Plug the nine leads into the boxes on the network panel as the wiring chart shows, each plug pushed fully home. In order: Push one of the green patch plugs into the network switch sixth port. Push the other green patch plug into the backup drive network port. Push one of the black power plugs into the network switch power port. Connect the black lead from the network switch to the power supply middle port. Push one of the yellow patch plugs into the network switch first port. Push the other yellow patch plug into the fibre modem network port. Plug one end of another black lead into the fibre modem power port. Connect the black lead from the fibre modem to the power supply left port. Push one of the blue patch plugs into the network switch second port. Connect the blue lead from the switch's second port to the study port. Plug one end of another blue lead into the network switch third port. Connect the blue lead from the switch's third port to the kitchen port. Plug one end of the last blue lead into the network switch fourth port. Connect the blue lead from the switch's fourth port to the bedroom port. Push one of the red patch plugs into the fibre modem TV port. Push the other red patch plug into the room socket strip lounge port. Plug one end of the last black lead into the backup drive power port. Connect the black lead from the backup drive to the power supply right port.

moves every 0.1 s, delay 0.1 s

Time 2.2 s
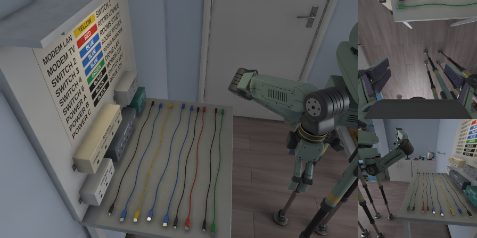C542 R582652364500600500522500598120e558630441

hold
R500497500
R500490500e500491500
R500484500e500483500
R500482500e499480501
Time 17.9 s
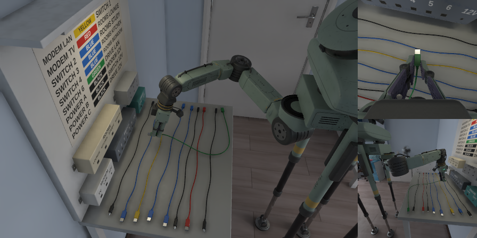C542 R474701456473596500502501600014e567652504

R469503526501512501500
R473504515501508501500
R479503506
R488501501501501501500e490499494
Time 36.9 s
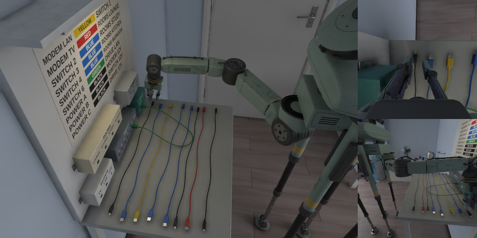C542 R466709527491596528598514485024e562654502

R498516500
R500512500
R500508500
R501504500500500499500
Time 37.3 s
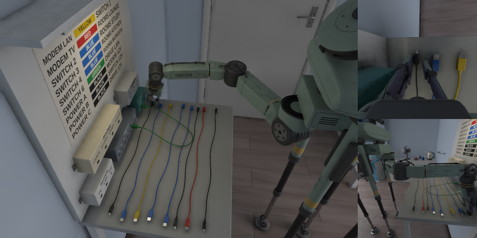C542 R465717526486595529597519484024e564658503

R502501500499500497495
R504500499499500494500
R505500499499500491493
R506501499498500490500
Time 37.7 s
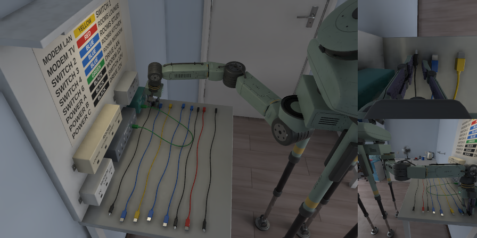C542 R466718526490596528598515484019e562659502

R506501499498500491500
R504500500499500493500
R502500499500500496500
hold
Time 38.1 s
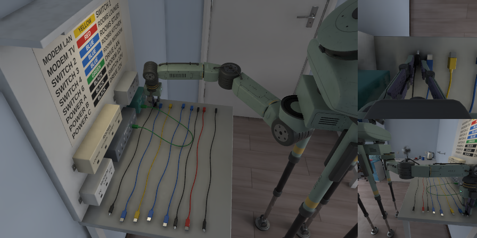C542 R468718526502597525599502484016e556659499

hold
hold
R500500500500500500484
hold
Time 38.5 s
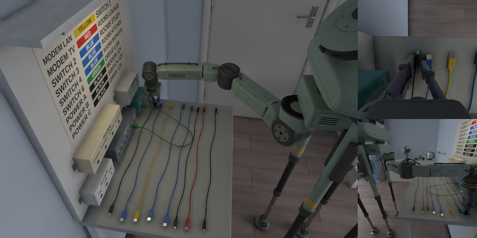C542 R468718526504597526599501484016e556659498

hold
hold
hold
hold
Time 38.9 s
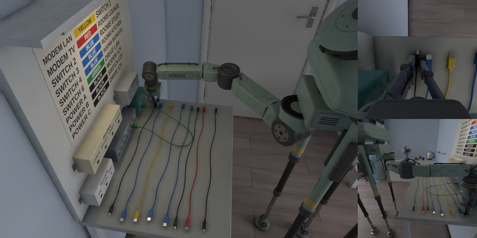C542 R468718526504597526599501484011e556659498

hold
hold
R501495500
R503489500500498500500e503492502
R510481498500495499500e514487506
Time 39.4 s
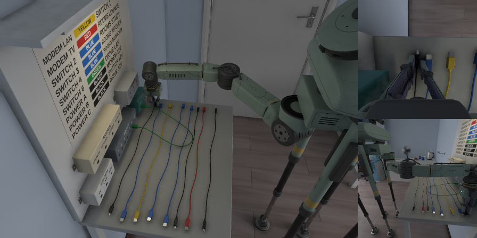C542 R469717526504597526599501484011e556658499

R517475495500491499500e522482510
R517473492500486500500
R513473488499482500500
R507473485499480499500
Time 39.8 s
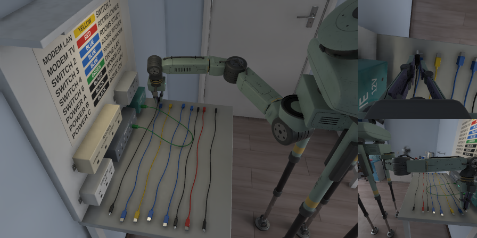C542 R474708524500596527600501497011e564652502

R502474484500481499500
R499477481500481500500
R498483479500481500500e506489500
R497489476500480500500
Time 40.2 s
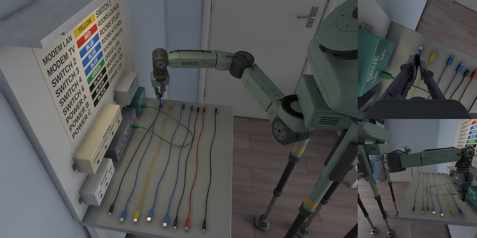C542 R476696517493596525596500526011e570647504

R496493472500480500500
R497498470500481500500
R497499469500481500500
R497500470499481500500e500500500
